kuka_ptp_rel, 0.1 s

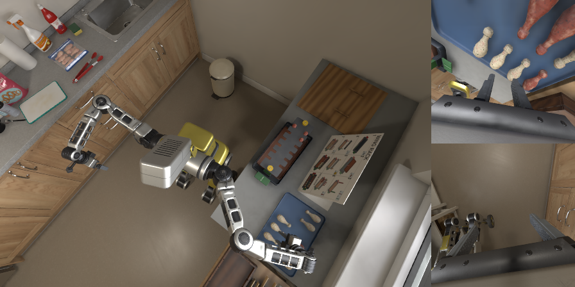R joints 23 114 -16 109 114 -90 11, 308 -458 178, 0 0 -100, 0 -100 0, 110. L joints 109 40 97 69 53 103 -4, 167 607 95, -16 -47 -86, 96 13 -25, 37. Torso joints 287. Base. Camera 174 359 1281, -24 -23 -94, -48 87 -9

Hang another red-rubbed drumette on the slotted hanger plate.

R: PTP_REL {A1 0.13, A2 0.01, A3 -0.17, A4 0.05, A5 -0.02, A6 0.06, A7 -0.02}
L: PTP_REL {A1 0.12, A2 1.81, A3 3.20, A4 -5.30, A5 0.95, A6 1.14, A7 1.25}
